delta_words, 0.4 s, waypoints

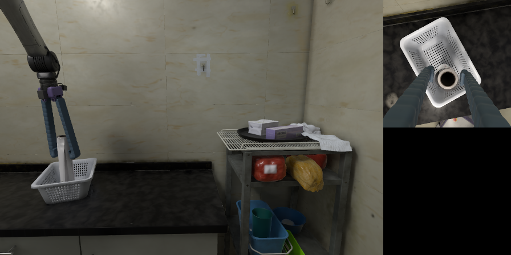R -599 280 945, 4 99 11, 96 0 -27, 84. Camera 489, 0 17 99, 100 1 0

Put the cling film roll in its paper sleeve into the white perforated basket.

R down 62 near 1 tipaway 0
